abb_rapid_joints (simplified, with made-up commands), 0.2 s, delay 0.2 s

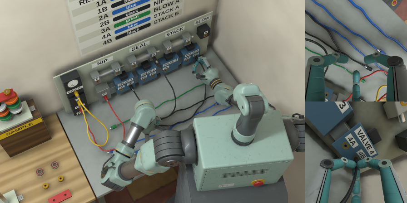R joints 36 2 -53 33 41 32 44, 697 -27 71, 93 36 -6, 35 -83 42, 6, tips 0 -10 132, 9 6 132, -10 6 133. L joints 3 34 -19 126 82 -133 81, 338 265 75, 13 -3 -99, -99 6 -13, 41, tips 0 29 132, 25 -14 133, -25 -14 133. Torso joints 509. Base. Camera -505 324 1761, 51 -5 -86, -11 -99 -1
T_ROB_R: MoveAbsJ [35.8,1.8,-52.9,32.7,40.6,31.5,44.0], v10, fine, tool0;
T_ROB_R: g_MoveTo 5.6;
T_ROB_R: Set_thumb [0.0,-10.1,132.1];
T_ROB_R: Set_index [9.5,5.5,132.4];
T_ROB_R: Set_middle [-9.8,5.6,132.7];
T_ROB_L: MoveAbsJ [2.6,34.3,-18.6,126.1,82.1,-133.1,80.6], v10, fine, tool0;
T_ROB_L: g_MoveTo 41.3;
T_ROB_L: Set_thumb [0.0,28.7,132.4];
T_ROB_L: Set_index [25.1,-14.2,133.0];
T_ROB_L: Set_middle [-24.8,-13.9,132.7];
Set_torso [509.0];
Set_base [0.0,0.0,0.0];

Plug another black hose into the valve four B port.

T_ROB_R: MoveAbsJ [40.7,-2.0,-57.3,22.0,38.2,35.8,50.2], v300, fine, tool0;
T_ROB_R: g_MoveTo 6.2;
T_ROB_R: Set_thumb [0.0,6.0,119.5];
T_ROB_R: Set_index [-11.6,-6.6,112.8];
T_ROB_R: Set_middle [12.3,-7.4,112.0];
T_ROB_L: MoveAbsJ [3.3,34.2,-18.9,125.2,82.8,-133.4,80.7], v20, fine, tool0;
T_ROB_L: g_MoveTo 41.0;
T_ROB_L: Set_thumb [0.0,29.4,132.6];
T_ROB_L: Set_index [25.4,-14.2,133.1];
T_ROB_L: Set_middle [-25.4,-14.1,132.3];
Set_base [0.1,0.0,0.0];
